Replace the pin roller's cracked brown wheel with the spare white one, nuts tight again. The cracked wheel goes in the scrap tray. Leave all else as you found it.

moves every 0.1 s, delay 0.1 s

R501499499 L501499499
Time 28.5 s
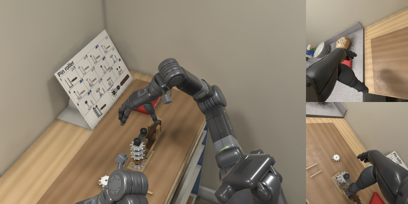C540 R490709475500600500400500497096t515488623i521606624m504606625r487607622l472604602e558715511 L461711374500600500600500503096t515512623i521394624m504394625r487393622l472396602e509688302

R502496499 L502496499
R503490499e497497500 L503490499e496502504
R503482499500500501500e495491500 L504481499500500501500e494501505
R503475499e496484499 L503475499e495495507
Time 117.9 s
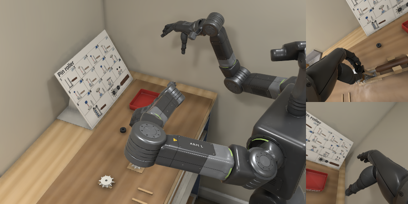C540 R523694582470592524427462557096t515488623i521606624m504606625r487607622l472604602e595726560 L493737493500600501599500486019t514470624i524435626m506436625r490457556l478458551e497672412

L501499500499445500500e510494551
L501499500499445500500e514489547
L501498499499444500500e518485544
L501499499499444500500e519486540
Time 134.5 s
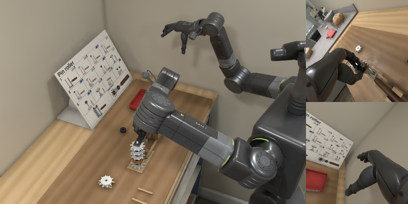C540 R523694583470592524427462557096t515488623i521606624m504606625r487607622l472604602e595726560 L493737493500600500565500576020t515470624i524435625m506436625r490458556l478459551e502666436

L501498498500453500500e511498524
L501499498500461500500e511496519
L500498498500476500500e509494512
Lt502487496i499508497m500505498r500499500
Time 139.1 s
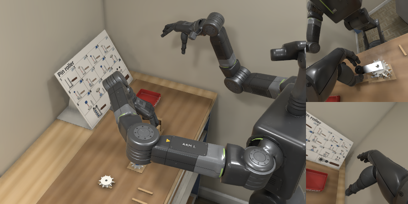C540 R523694582470592524427462557096t515488623i521606624m504606625r487607622l472604602e595726560 L493737493500600500401500514033t515477624i524429625m507430625r490460565l478461559e494689429

L501500499500498500500t500489500i500511500m500511500
L501499499500496500500t500499500i499500500m500501500
L501499499500486500500t501495498i499499499m499501498r500499499l501500499e498498489
L500500499500473500500t501489496i499501499m499503497r500500497l501500497
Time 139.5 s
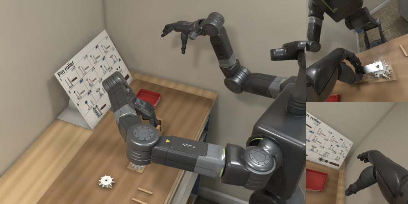C540 R523694583470592524427462557096t515488623i521606624m504606625r487607622l472604602e595726560 L493737493500600500401500511022t515472625i524436626m507436626r490460565l478461559e494689428

L500499499500460501500t502486496i499504499m499505498
L501498499500452501500i499506499m500505498r500500497e497498454
L501498499501448500500t502488497i499508498m500507498r500500497l501500497
L502499499501447500500e503494452
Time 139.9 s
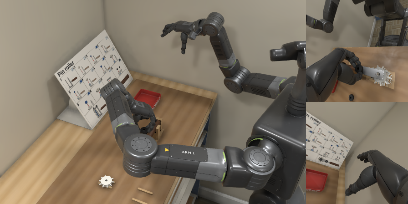C540 R523694583470592524427462557096t515488623i521606624m504606625r487607622l472604602e595726560 L493737493499600499408499461020t514469623i523434625m506436624r490460562l479461557e493689415

L501498499501446500500t503487497r500500497
L502498499501447500500r500499497l500500498e508485461
L502499500501452500500e509479471
L502499500501456500500
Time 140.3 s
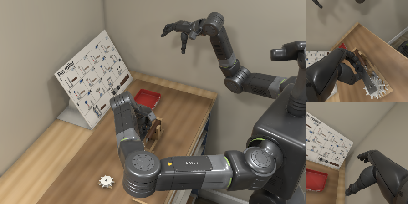C540 R523694582470592524427462557096t515488623i521606624m504606625r487607622l472604602e595726560 L493737493500600499458499409019t514470624i524435625m506436625r490460559l479461554e495685397

L501499500501459501500r500499498l500499498
L502499500500461501500
L502499500500461500500
L502499500500459500500r499498499l500499499e500492509
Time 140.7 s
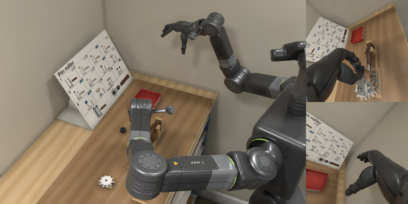C540 R523694582470592524427462557096t515488623i521606624m504606625r487607622l472604602e595726560 L493737493500600500516500401019t514470624i524435625m506437625r490459557l479460552e498677391

L501499500500457501500
L501499501500455501500
L501499501500451501500e498485538
L501499501499448501500
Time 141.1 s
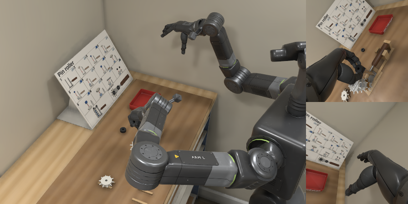C540 R523694582470592524427462557096t515488623i521606624m504606625r487607622l472604602e595726560 L493737492501600500569500427019t515470624i524435625m506437624r490457556l478459551e498673397

L501499501499447501500e502485553
L501499501499450501500
L501499500499457501500
L502499499499467501500e505496533
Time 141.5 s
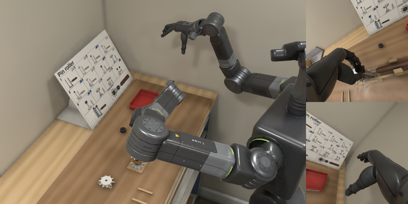C540 R523694583470592524427462557096t515488623i521606624m504606625r487607622l472604602e595726560 L493737493500600501600500491019t515470624i524435625m506437624r490457556l478459551e498668416

L502498499499482500500
L501497499
hold
L501497500t502486496m500504499l500499500
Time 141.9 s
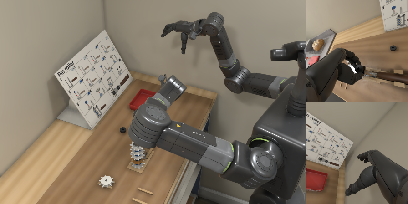C540 R523694583470592524427462557096t515488623i521606624m504606625r487607622l472604602e595726560 L493737493500600500598500521019t515470624i524435625m506437624r490457556l478459551e499667424

L501498500
hold
hold
L501491499t502485496i499508498m500506498
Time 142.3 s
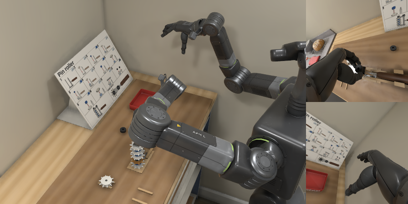C540 R523694583470592524427461557096t515488623i521606624m504606625r487607622l472604602e595726560 L493736493500600500598500521019t515470624i524435625m506437625r490457556l478458551e499667424

L501483500t502484495i498509498
L499479505t502483494i498510497m500508497
L496482512t502483495i498511497
L491489524500501500500
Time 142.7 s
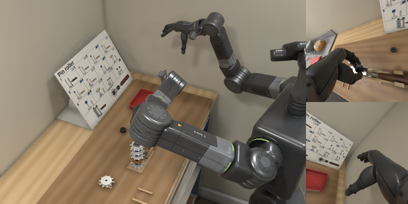C540 R523694582470592524427462557096t515488623i521606624m504606625r487607622l472604602e595726560 L493731494500600500598500521019t515469624i523434625m506437625r490457556l478458551e500665424

L486497535500502500500
L483502543e507505536
L482502547501502501500
L481502548501502501500
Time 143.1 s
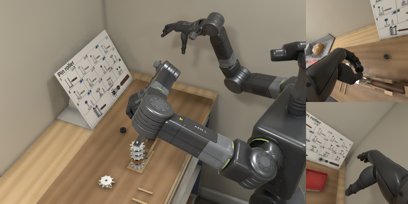C540 R523694583470592524427462557096t515488623i521606624m504606625r487607622l472604602e595726560 L487729507501600499598500519019t515470624i523435625m507437625r490457556l478458551e502666434

L481503548
L482507546501502501500
L483513544
L486525535501502501500e515526536
